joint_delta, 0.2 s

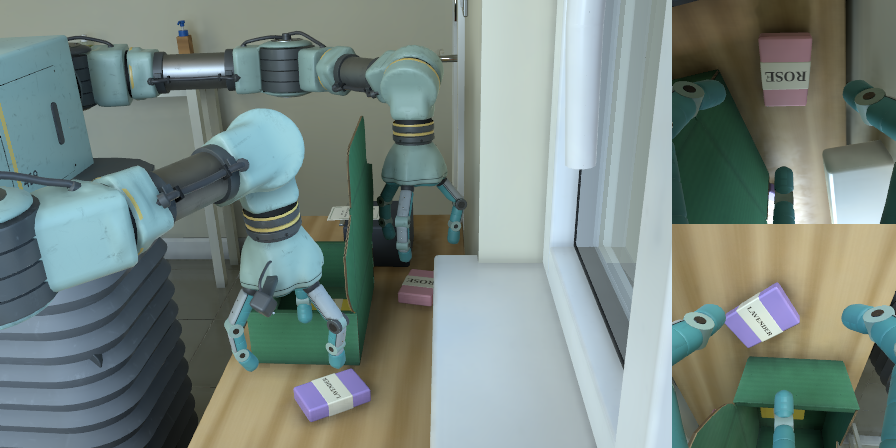R joints 90 44 -90 107 -123 102 61, 493 -197 877, 5 8 -100, -87 48 -1, 97, tips 0 -57 147, 49 28 147, -49 28 147. L joints 88 16 -86 62 -123 106 29, 621 86 876, 0 -11 -99, 96 29 -3, 98, tips 0 57 146, 49 -28 146, -49 -29 146. Torso joints 291. Base. Camera 664 -863 1319, -16 90 -40, 99 14 -7

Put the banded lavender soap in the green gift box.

R491513496484501479456501t500500500i500500500m500500500 Lt500500500i500500500m500500500 B500500500
